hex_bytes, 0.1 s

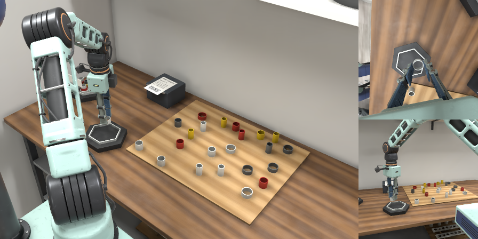R -254 822 1116, -1 100 0, 17 0 99, 33. Base. Camera 907, 1 60 80, 100 -1 0

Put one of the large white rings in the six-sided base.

7F880984C8107EA7E1C9F800800800
